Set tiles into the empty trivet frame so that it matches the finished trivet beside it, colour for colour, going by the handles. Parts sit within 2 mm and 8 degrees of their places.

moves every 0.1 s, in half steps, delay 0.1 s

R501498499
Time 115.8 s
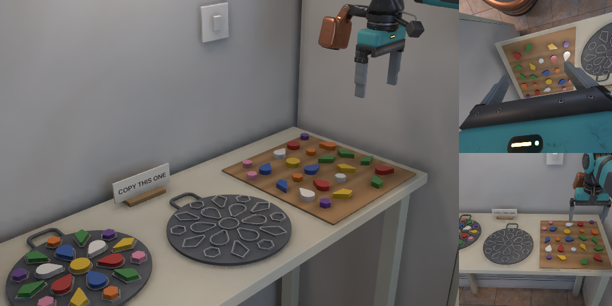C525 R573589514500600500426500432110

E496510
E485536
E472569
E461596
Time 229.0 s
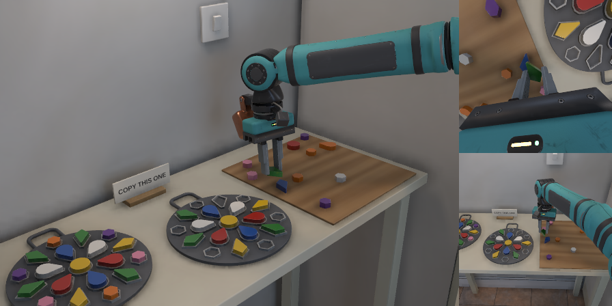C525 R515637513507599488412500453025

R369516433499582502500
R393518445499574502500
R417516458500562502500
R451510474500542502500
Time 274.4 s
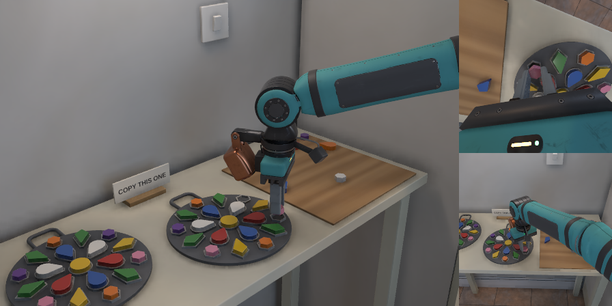C525 R519642481500600500470500405022

R502514499
R502514499
R502512499
R502510499
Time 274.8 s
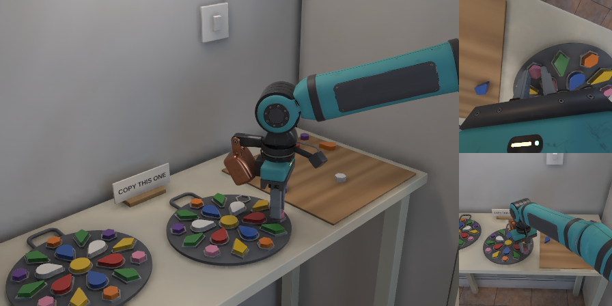C525 R519645481500600500470500405022

R502508499
hold
hold
R502500499500500500514
R502500499500500500507
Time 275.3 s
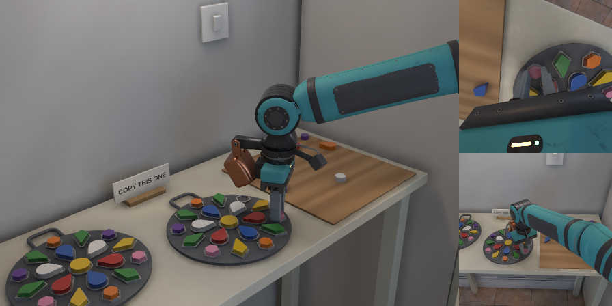C525 R519646481500600500470501405022

hold
hold
hold
hold
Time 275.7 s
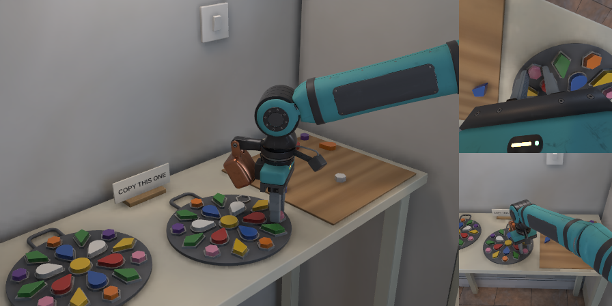C525 R519646481500600500470501405029

hold
R502488499
R503476501
R504460507500498500500
R508450518500496500500
R516450550499490498500
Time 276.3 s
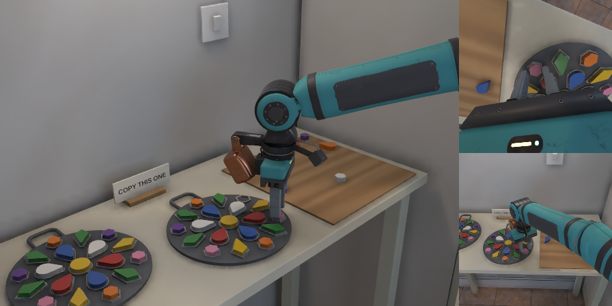C525 R519643482500600500470501405029

R525460582499484498503
R532474618499478496500
R539486639499474496500
R542494652499472494500
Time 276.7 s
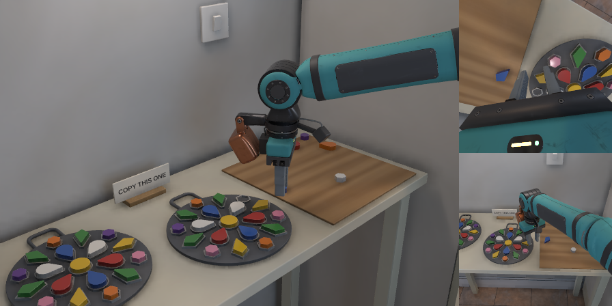C525 R522637495502600500479500402032

R545496656499470494500
R545496659501470494500
R546498658501470494500
R545498659502470494500
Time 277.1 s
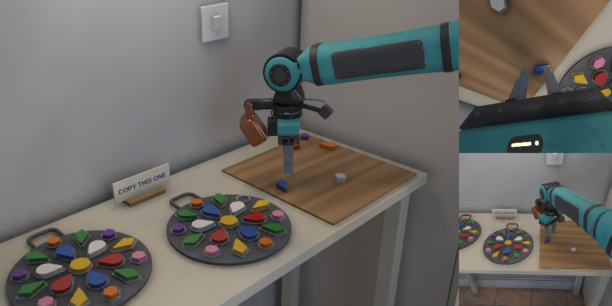C525 R529637520505600499495500400032

R544496659502468494500
R544498661502468494500
R545498661502468494500
R546502660503470492500
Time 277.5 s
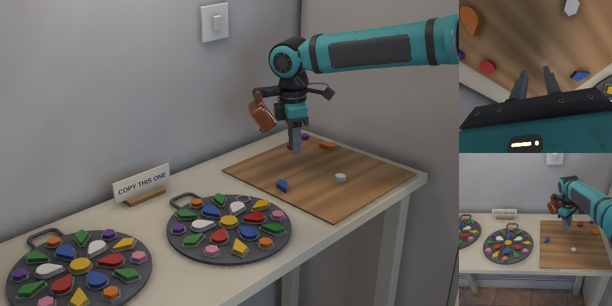C525 R535636546507600501512500401032

R545506658503470492500
R543510655503470493500
R541516649503470495500
R533518626504474495500
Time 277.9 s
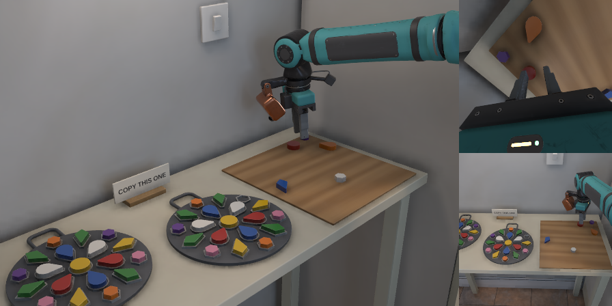C525 R542638571511599503529500404032

R526518595503478497500
R517512557503486497500
R510506528
R504502511
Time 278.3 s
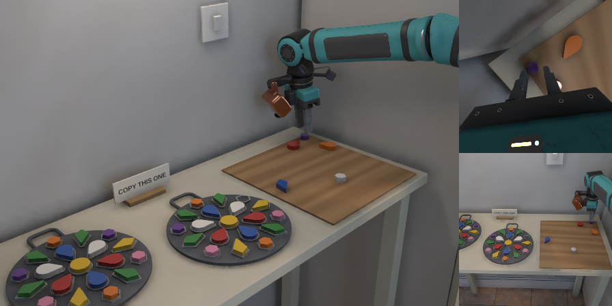C525 R546641586512599505540500408032

hold
hold
R501498498500498500500
hold
hold
